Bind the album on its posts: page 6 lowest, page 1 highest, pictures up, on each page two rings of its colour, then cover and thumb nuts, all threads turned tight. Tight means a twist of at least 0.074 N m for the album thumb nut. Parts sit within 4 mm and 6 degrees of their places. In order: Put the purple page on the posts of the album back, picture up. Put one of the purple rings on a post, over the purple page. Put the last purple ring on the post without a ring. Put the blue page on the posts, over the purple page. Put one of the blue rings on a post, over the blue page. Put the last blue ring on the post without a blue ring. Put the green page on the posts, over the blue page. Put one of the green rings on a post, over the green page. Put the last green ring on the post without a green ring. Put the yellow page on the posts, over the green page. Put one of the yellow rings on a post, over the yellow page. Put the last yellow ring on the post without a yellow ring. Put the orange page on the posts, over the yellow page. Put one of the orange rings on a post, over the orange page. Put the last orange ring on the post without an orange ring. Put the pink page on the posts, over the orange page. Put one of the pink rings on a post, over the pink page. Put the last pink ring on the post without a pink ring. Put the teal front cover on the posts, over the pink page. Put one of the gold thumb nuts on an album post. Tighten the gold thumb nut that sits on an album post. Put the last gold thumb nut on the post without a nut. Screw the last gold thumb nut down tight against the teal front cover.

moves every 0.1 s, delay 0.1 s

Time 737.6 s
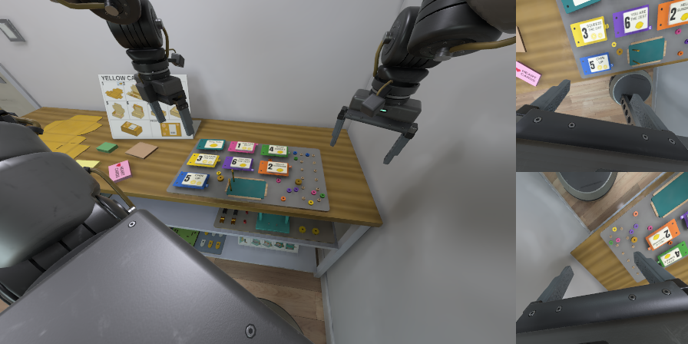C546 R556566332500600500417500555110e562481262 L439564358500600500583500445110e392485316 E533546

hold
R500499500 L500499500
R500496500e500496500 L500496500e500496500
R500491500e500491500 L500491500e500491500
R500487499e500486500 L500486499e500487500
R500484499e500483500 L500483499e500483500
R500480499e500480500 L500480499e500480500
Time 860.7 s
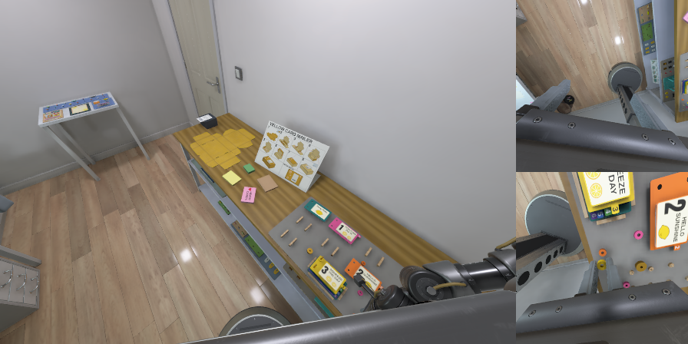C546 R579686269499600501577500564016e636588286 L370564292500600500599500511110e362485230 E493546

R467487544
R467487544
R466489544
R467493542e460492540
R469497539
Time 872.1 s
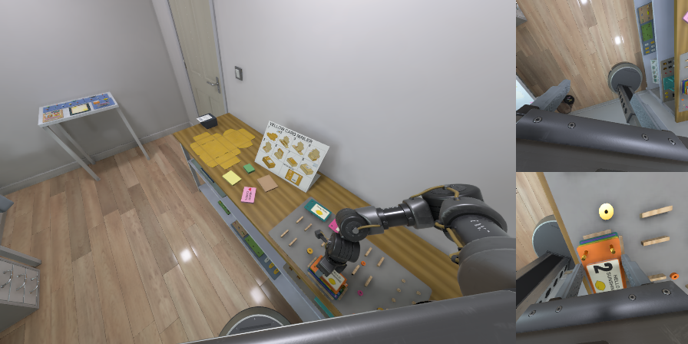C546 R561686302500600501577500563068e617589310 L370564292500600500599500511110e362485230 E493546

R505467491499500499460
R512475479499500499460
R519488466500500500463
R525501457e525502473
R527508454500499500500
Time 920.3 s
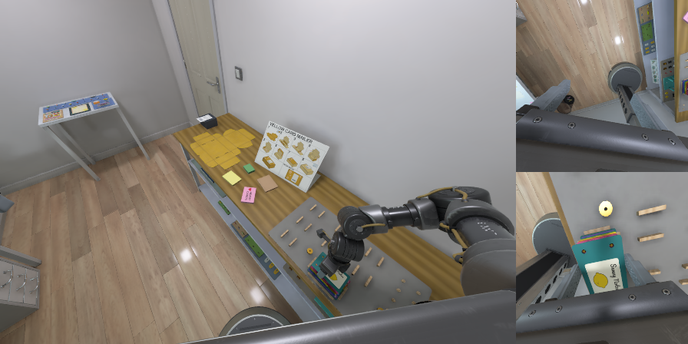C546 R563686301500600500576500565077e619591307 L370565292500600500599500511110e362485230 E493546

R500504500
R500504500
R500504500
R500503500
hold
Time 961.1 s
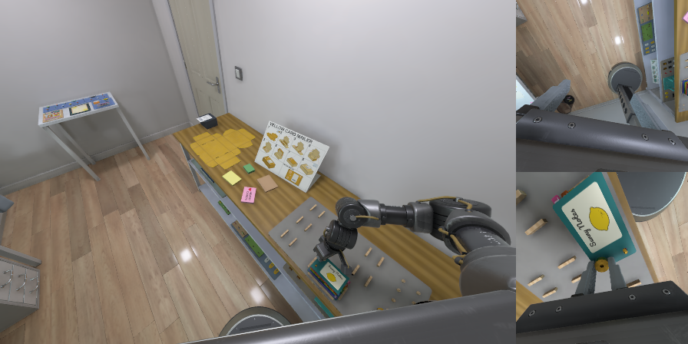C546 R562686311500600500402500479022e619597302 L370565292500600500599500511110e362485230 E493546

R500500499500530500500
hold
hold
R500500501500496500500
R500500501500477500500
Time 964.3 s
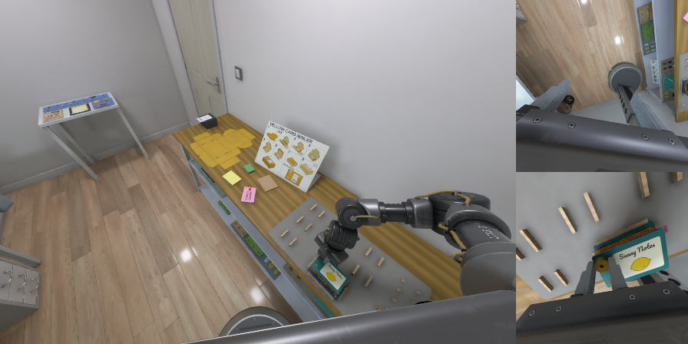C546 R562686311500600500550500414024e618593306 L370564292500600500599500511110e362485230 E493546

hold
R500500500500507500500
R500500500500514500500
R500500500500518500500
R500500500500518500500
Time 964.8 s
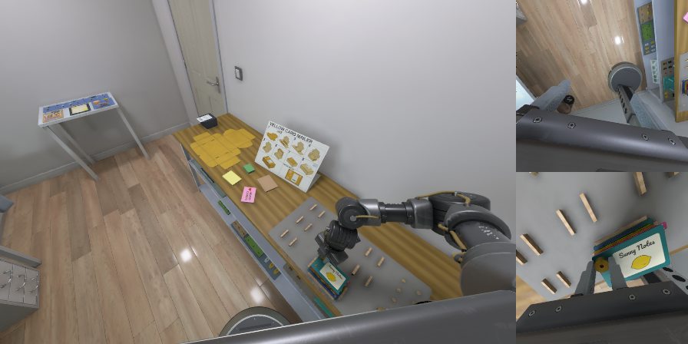C546 R562686311500600500536500407024e618593305 L370564292500600500599500511110e362485230 E493546

R500500500500518500500
R500500500500518500500e500499501
R500500500500518500500
R500500500500518500500
R500500500500517500500
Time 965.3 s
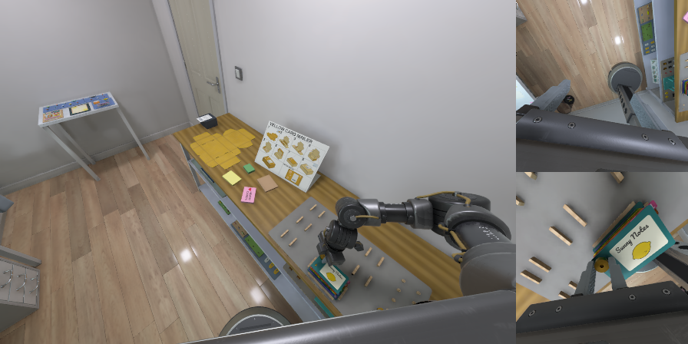C546 R562686311500600500504500400023e619594305 L370564292500600500599500511110e362485230 E493546

R501500499500518500500
R501500499500517500500
R500500500500517500507
R500500500500500500500
hold
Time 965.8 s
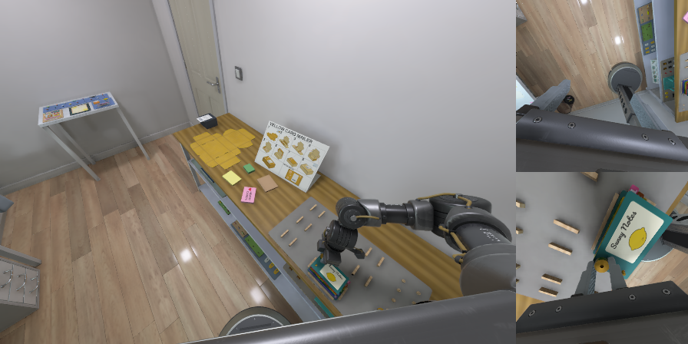C546 R562686311500600500482500402023e619594304 L370564292500600500599500511110e362485230 E493546

hold
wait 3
R500500500500502500500
R500500500500504500500
hold
hold
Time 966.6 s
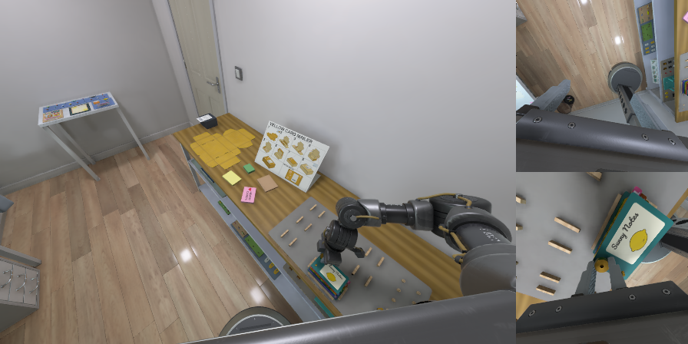C546 R562686311500600500483500401022e619594304 L370564292500600500599500511110e362485230 E493546

R500500500500502500510
R500500500500501500508
R500500500500501500500
hold
hold
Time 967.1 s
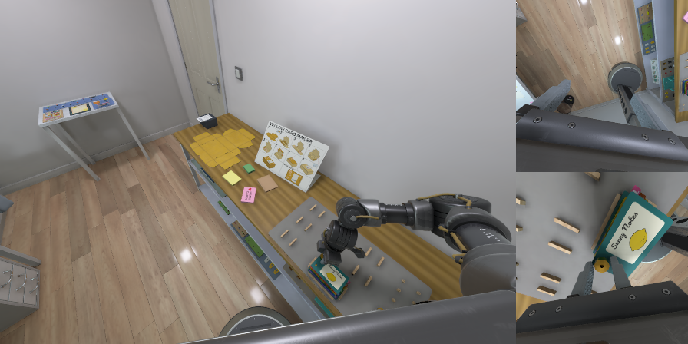C546 R562686311500600500482500402030e619594305 L370564292500600500599500511110e362485230 E493546

hold
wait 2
R501489499
R502479498500499500500e503483508
R509477492500497500500e509478505
R518484483500494500503e517482493
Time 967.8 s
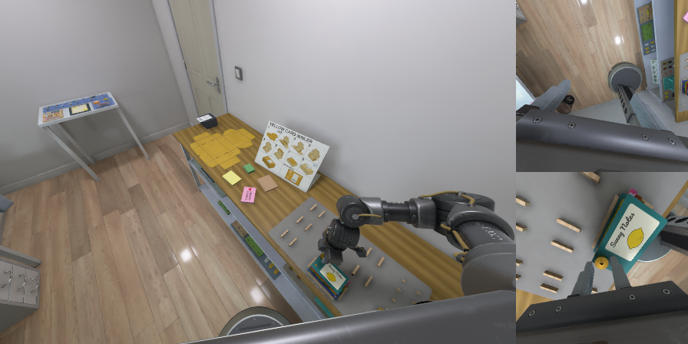C546 R562680310500600501483500401030e621589306 L370564292500600500599500511110e362485230 E493546

R528494473500490500500
R536501467500486500500
R539506464500483500500
R540509464500482500500
R539510464500481500500
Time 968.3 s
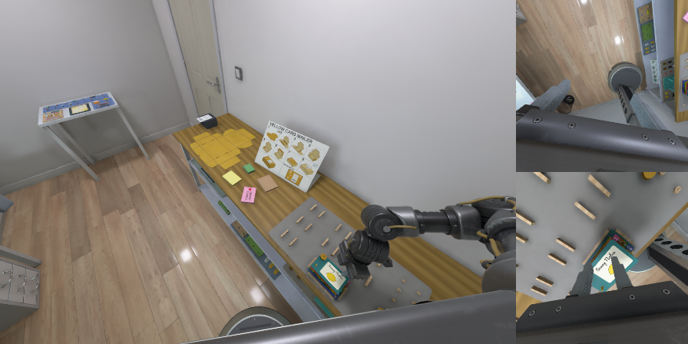C546 R581680293500600500509500400033e637583289 L370564292500600500599500511110e362485230 E493546

R539511464500480500500
R538511464500481500500
R539512464500482500500
R536515467500484500500
R533519471500486500500
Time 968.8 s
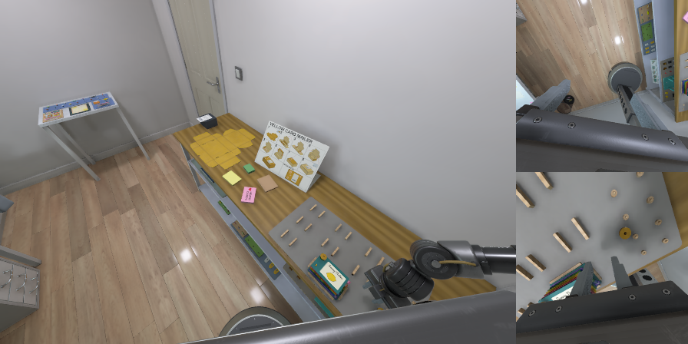C546 R599686276500600500538500407033e649574267 L370564292500600500599500511110e362485230 E493546

R523520480500490501500
R513517489500494500500
R504511496501497500500
hold
R500500499
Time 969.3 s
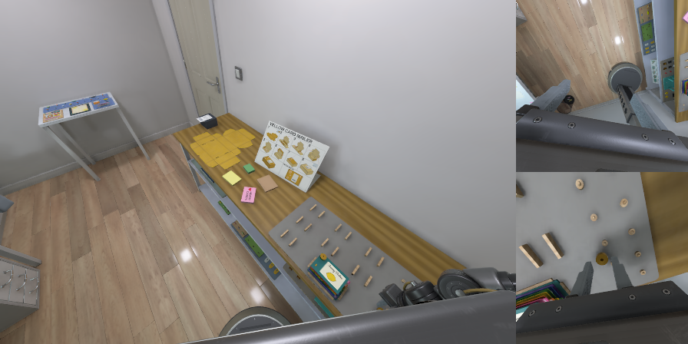C546 R607694268500600500550500413033e649574264 L370564292500600500599500511110e362485230 E493546

hold
R500501500500498500500
R499509500499492500500
R498516500499486500500
R498517500500487500500
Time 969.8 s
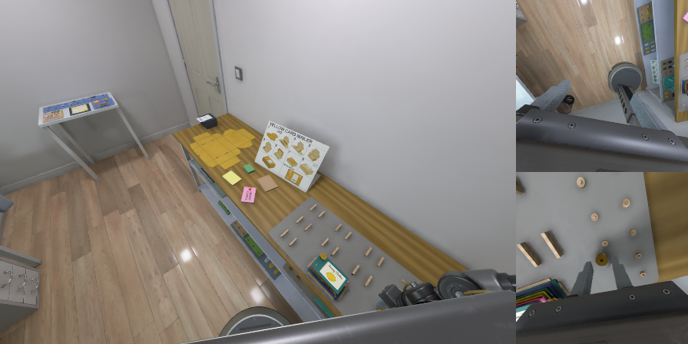C546 R607696268500600500556500417033e648577265 L370564292500600500599500511110e362485230 E493546

R499513500500493500500
R499508500500497500500
hold
hold
R500499500500500500487
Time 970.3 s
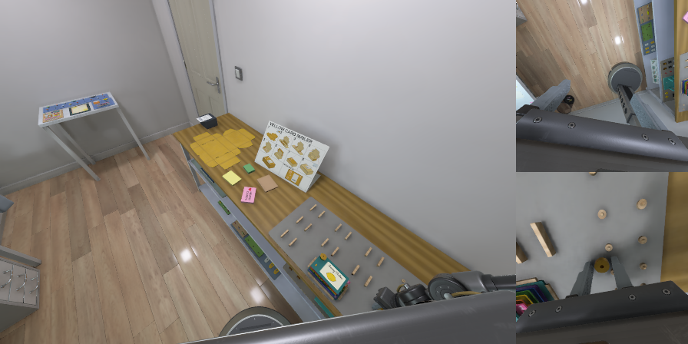C546 R607701268500600500564500423033e647580266 L370564292500600500599500511110e362485230 E493546

hold
hold
hold
hold
hold
R499490501500498500496
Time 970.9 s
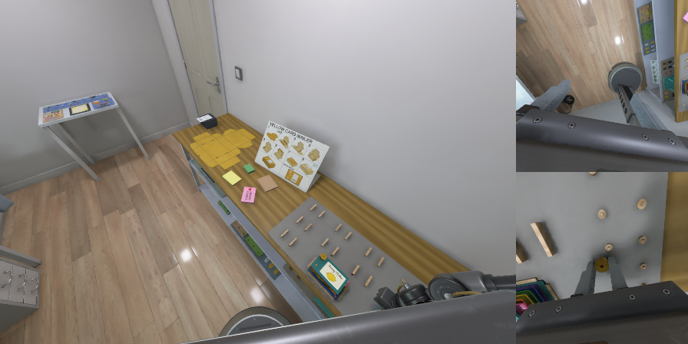C546 R607701268500600500564500423024e647580266 L370564292500600500599500511110e362485230 E493546

R495479503500494500500
R486470510500486500500
R474468516500478500500e499492512
R464471523500471500500
R458477527500466500500
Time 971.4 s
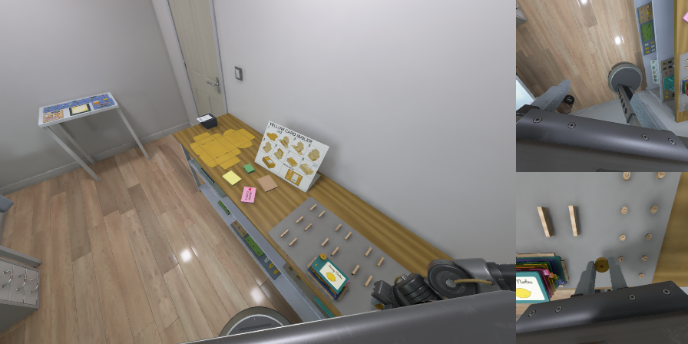C546 R597687274500600500584500446024e647576270 L370564292500600500599500511110e362485230 E493546

R456482529500462500500
R456484530500460500500
R456486529500460500500e464519555
R455486529500460499500e457517559
R455487529500462499500e452511558
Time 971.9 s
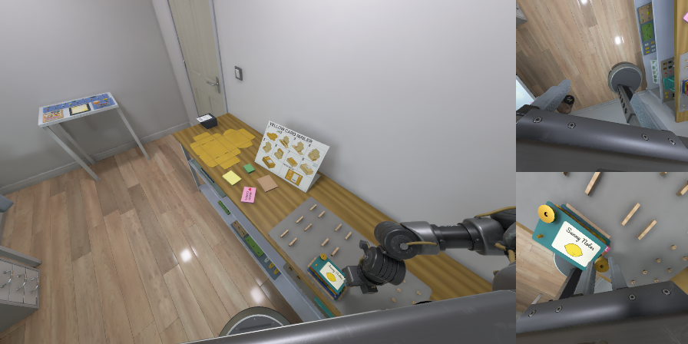C546 R574678290499600501599501514024e632585295 L370564292500600500599500511110e362485230 E493546

R455489529500464499500e449503556
R458497528500469499500e452500548
R463506524499475500500e457500536
R475514515499483500500e471503521
R488516507500490500500e486504509
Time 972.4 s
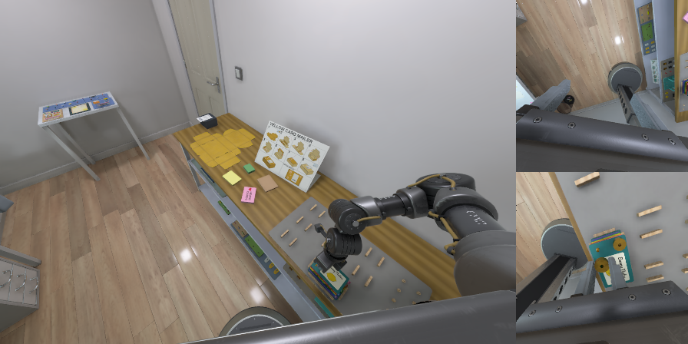C546 R555678303501600499579500561024e610587316 L371564292500600500599500511110e363485230 E493546

R496511502501495501500
R500504500
hold
hold
hold
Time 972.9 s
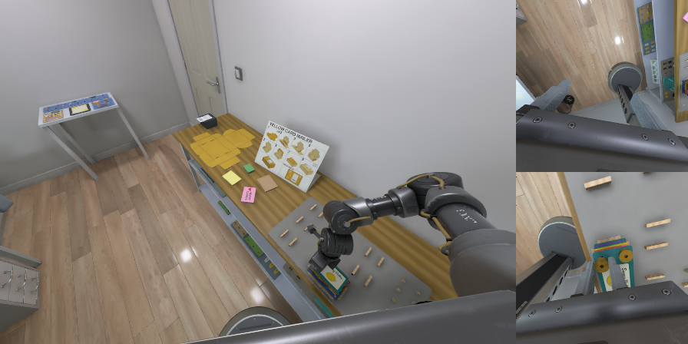C546 R553681303500600500576500564024e609588317 L370564292500600500599500511110e362485230 E493546

R499502500
R500504500
R500504499
R500504499
R500504500
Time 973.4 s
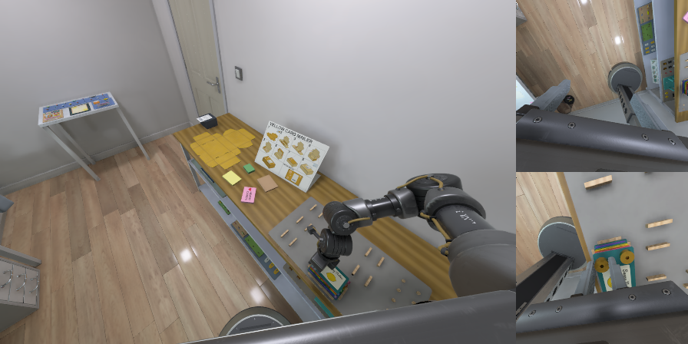C546 R553683303500600500577500564024e609589316 L370564292500600500599500511110e362485230 E493546

R500503500
R500500500
hold
hold
hold
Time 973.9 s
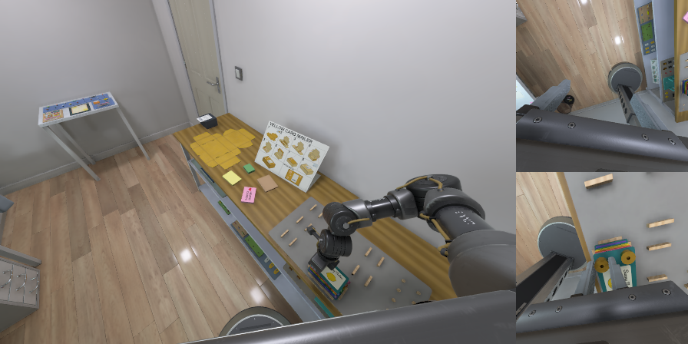C546 R553683303500600500577500564024e609589316 L370564292500600500599500511110e362485230 E493546

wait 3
R500499500
R500498501
hold
R501499500
R501500500
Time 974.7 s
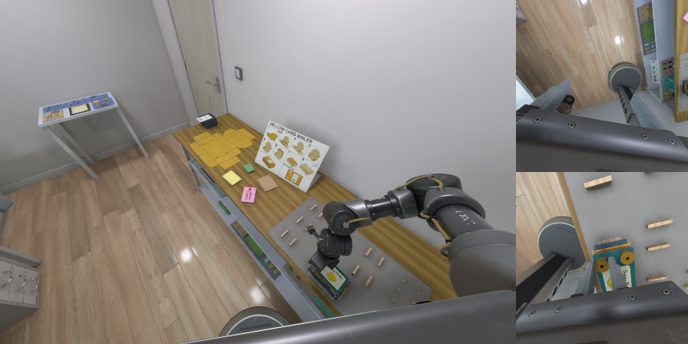C546 R553683303500600500577500564024e609589316 L370564292500600500599500511110e362485230 E493546

R500501500
R500503500
R500504500
R500504500
R500504500
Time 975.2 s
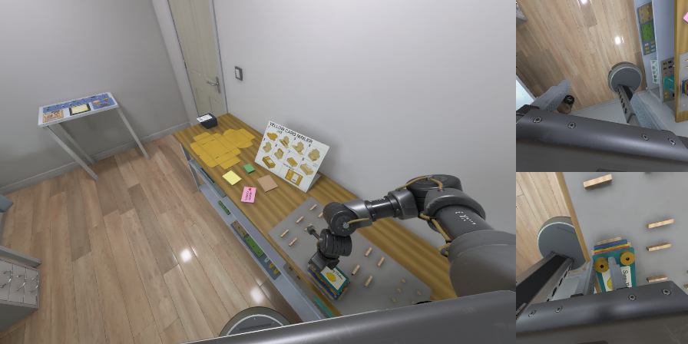C546 R554684304500600500577500564024e609590315 L370564292500600500599500511110e362485230 E493546

hold
R500501500
R500500500
hold
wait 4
R500500500500521500500
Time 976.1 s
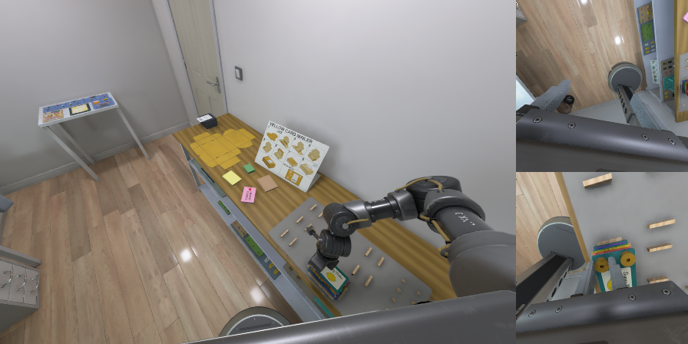C546 R554685304500600500578500562024e609590315 L370564292500600500599500511110e362485230 E493546

R500500500500542500500
R500500500500551500500
R500500500500551500500
R500500500500552500500
R500500500500552500500e501502499
